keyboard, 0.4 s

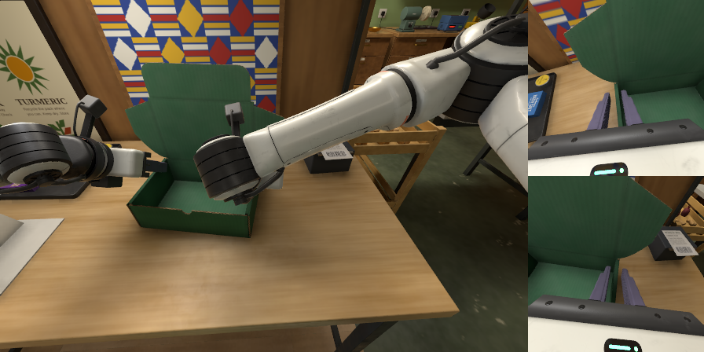R -20 321 386, 8 66 75, 99 0 -11, 26. L -266 319 413, 8 66 75, 99 0 -11, 26. Base. Camera 1183, 0 64 76, 100 0 0

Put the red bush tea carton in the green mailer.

R> d46 r34 s42 k10 j1 L> a15 r45 s50 k20 j2
